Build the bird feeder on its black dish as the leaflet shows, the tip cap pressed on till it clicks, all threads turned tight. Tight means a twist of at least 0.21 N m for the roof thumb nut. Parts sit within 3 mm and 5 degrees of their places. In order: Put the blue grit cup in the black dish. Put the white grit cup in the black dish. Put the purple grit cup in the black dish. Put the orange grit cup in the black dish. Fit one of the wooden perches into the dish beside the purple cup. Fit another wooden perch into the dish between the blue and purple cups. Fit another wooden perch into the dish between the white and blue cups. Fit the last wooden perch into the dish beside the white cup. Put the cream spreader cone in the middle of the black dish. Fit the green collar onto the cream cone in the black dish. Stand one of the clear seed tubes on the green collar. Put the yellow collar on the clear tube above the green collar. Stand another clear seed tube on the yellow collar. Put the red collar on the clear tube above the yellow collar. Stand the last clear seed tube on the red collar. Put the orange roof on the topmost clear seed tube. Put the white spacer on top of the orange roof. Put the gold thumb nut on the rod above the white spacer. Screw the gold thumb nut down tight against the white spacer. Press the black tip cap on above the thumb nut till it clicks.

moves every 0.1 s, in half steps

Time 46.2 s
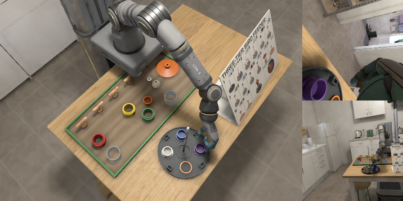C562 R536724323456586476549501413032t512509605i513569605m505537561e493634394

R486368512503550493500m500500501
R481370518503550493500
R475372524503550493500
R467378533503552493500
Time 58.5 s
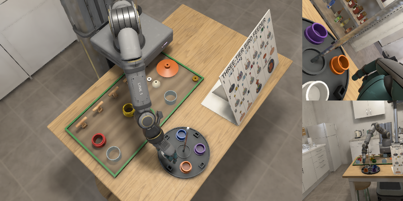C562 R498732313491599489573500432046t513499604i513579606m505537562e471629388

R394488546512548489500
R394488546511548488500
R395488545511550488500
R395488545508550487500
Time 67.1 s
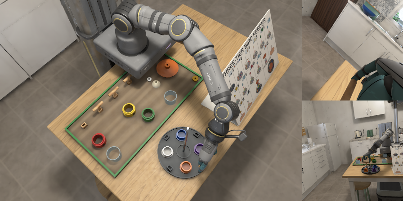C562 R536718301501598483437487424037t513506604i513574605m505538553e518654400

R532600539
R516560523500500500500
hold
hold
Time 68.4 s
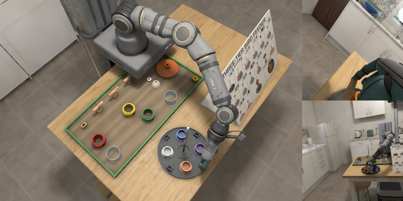C562 R539732306500598482437486424037t513506604i513574605m505538553e521663402

R501502497
R503502498499500498500
R499500503492498488500
R491500508487498475500
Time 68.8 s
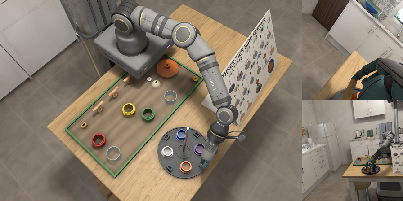C562 R539732305501598481437486424037t513506604i513574605m505538553e521663403

R481502511488500462500
R473506506495500457500
R478512503499500467500
R486516500501500480500
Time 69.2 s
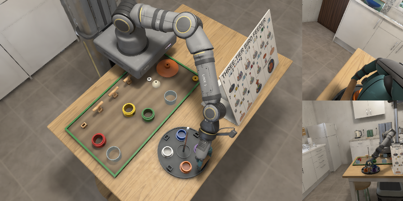C562 R537733306521595477435496424037t512506604i513574605m505538553e522655406

R493518500
R497518499t502509500
hold
hold
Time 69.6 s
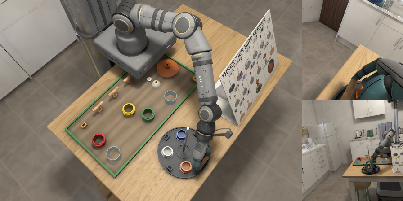C562 R536736306524594477435498424037t514506605i513574605m505538553e522656405

hold
Rt500507500i500494500
R499500498t500502500i500498500
Rt500499500i500501500
Rt500498500i500501500
Rt500498500i500502500
R500496500t500498500i500502500
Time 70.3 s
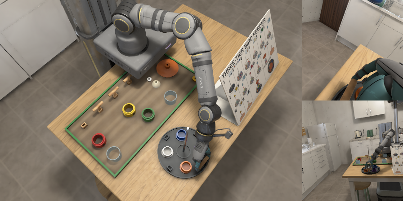C562 R536736306524594477435499424040t514504605i513576605m505538553e522656405

R500482500t500496500i500504500m500500501
R501462504501500502500t499496500i500503500m500499504
R503430522506500505500m500500505
R507404546511500512500m500500505
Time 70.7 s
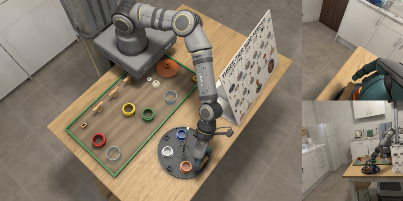C562 R536731307524595478435499424046t513500604i513580605m505537557e521652406

R509390569514500517500m500500505
R506388586516500520500m500499504
R500394599519500521500
R495400605520500522500
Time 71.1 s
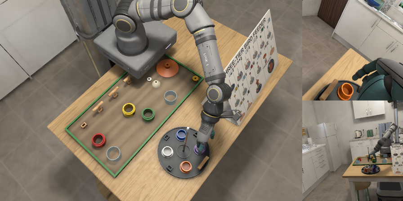C562 R537714320514598486435498424046t513499604i513580605m505536562e520639417

R488408613520500522500
R483416616520500522500
R476428624519502521500
R470438625519502521500
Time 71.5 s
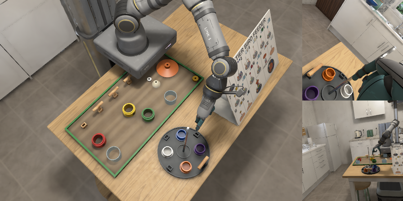C562 R535700338503600495436499423046t513499604i513580605m505536562e516628429

R462450628520502522500
R456462630520500522500
R447478631520500522500
R440494628520500522500
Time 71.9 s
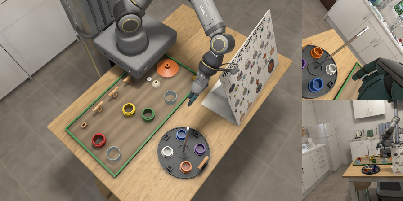C562 R528693359492600505436499423046t513499604i513580605m505536562e508619441

R434514626520502522500
R429530619520502522500
R426548611520502522500
R425562603520500522500
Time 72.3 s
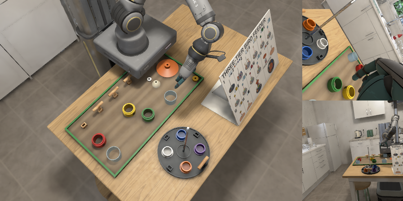C562 R517697379481597516435500424046t513499604i513580605m505536562e499614449

R427580591520500522500
R431594579519500521500
R440610561519502521500
R451614546518502519500
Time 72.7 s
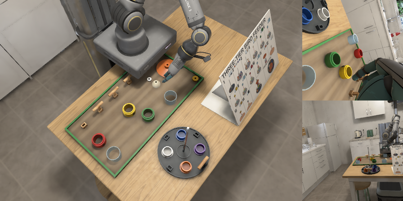C562 R505711393470592525436500423046t513499604i513580605m505536562e501616452

R466588528513502515500
hold
R492518503504500502500
R497504499
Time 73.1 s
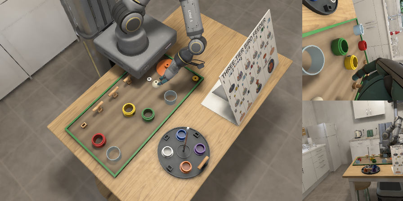C562 R501722397464588530435499424046t513499604i513580605m505536562e508622452

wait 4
R501500497
hold
hold
R501498497
hold
hold
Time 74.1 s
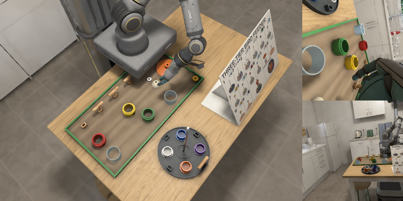C562 R501722396464588531435500424046t513499604i513580605m505536562e508622451

B497499500
R499500498 B487494500
B474488500
B461483500
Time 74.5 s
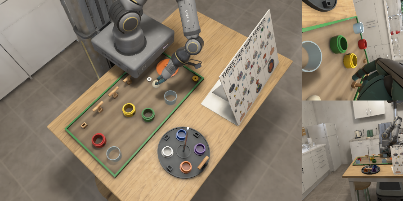C562 R496722398464588531435500424046t513499604i513580605m505536562e503622453

B452479500
B446476500
B445475500
B449477500
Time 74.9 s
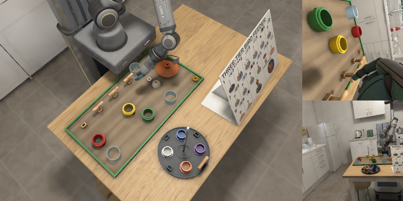C562 R473722405464588531435500424046t513499604i513580605m505536562e480622459

B457481500
B467486500
B480492500
hold
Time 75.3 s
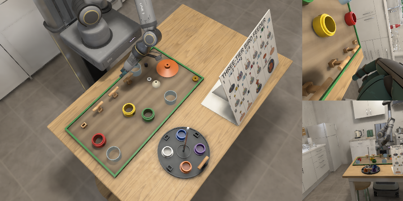C562 R457722409464588531435500424046t513499604i513580605m505536562e465622464

hold
hold
hold
hold
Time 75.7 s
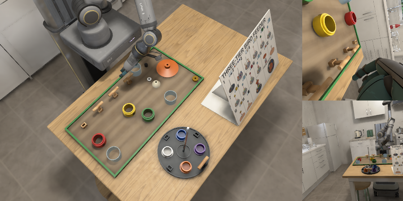C562 R458722409464588531435500424046t513499604i513580605m505536562e465622464

hold
R498526494
R499552491
R498568489500502500500
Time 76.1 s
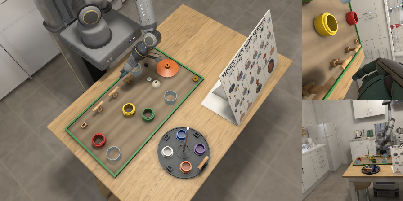C562 R458725409464588531435500424046t513499604i513580605m505536562e468624463

R500568493
R499554496
R499540498
R499522498
